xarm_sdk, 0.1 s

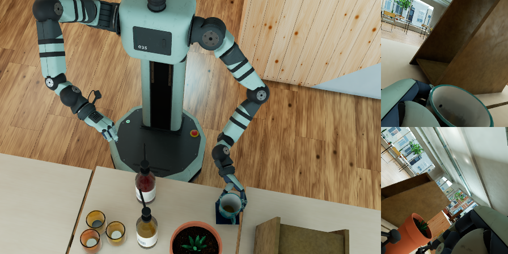R 553 -33 356, 29 49 -82, 41 71 57, 0, tips 18 37 68, 14 40 105, 5 37 63, -8 34 56. L 576 394 71, 93 -15 -35, -15 -99 2, 75, tips 13 7 104, 17 -82 106, 3 -78 106, -11 -77 102. Camera 1346 271 1715, -55 -4 -83, -17 98 6
right.set_servo_cartesian([552.7, -33.2, 356.4, 145.2, 0.4, 149.8])
right.set_gripper_position(0)
right.move_thumb(18.0, 37.3, 67.5)
right.move_index(14.4, 40.0, 104.5)
right.move_middle(5.1, 36.9, 62.5)
right.move_ring(-8.5, 34.1, 55.7)
left.set_servo_cartesian([576.2, 394.0, 70.9, 175.9, -69.6, -4.9])
left.set_gripper_position(792)
left.move_thumb(12.9, 7.4, 104.2)
left.move_index(17.0, -82.3, 106.1)
left.move_middle(3.1, -78.2, 106.2)
left.move_ring(-10.6, -77.1, 102.5)

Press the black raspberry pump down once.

right.set_servo_cartesian([552.6, -33.1, 356.5, 145.2, 0.4, 149.8])
right.move_thumb(18.1, 37.1, 67.7)
right.move_index(14.0, 39.8, 104.8)
right.move_middle(5.1, 36.9, 62.4)
right.move_ring(-8.5, 34.1, 55.6)
left.set_servo_cartesian([575.7, 392.9, 61.8, 176.0, -69.6, -5.0])
left.set_gripper_position(633)
left.move_thumb(13.8, -10.6, 107.1)
left.move_index(17.0, -78.2, 107.1)
left.move_middle(4.0, -67.3, 105.7)
left.move_ring(-10.0, -74.5, 102.7)
